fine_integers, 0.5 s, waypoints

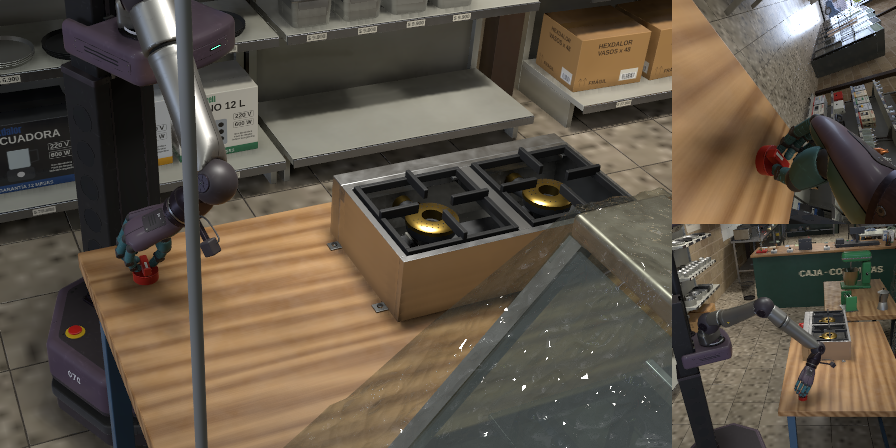R 427 -358 36, -36 21 -91, -50 -86 0, 14, tips 15 33 124, 21 62 125, 4 62 125, -13 61 121, -28 62 109. Base. Camera 1596 -1297 1126, -51 65 -56, 77 64 4
42746,-35835,3595,-28597,7730,6321,1415,1533,3267,12442,2112,6188,12526,367,6176,12490,-1277,6119,12141,-2772,6164,10932,0,0,0

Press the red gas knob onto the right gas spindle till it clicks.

42724,-35862,3593,-28597,7731,6319,0,1624,4299,12200,2123,5648,12383,359,5875,12441,-1279,5586,12148,-2769,5731,10938,-12,-6,-9
